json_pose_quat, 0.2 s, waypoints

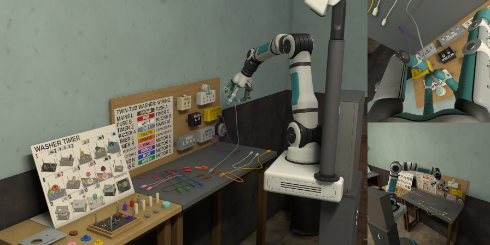R 505 -386 317, 48 -8 -87, 86 -14 49, 19, tips 0 -17 132, 109 -35 133, 11 14 133, -11 14 133, -113 -37 130. Base. Camera -268 1811 721, 42 -88 -22, -90 -43 0
{"arm": {"position": [0.505, -0.386, 0.317], "rotation": [0.191, 0.737, 0.627, 0.162], "gripper": 0.019, "thumb": [0.000, -0.017, 0.132], "index": [0.109, -0.035, 0.133], "middle": [0.011, 0.014, 0.133], "ring": [-0.011, 0.014, 0.133], "little": [-0.113, -0.037, 0.130]}, "base": [0.000, 0.000, 0.000]}

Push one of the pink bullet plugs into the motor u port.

{"arm": {"position": [0.506, -0.386, 0.292], "gripper": 0.015, "index": [0.112, -0.036, 0.129], "middle": [-0.009, 0.013, 0.123], "ring": [0.009, 0.011, 0.121], "little": [-0.113, -0.037, 0.129]}}
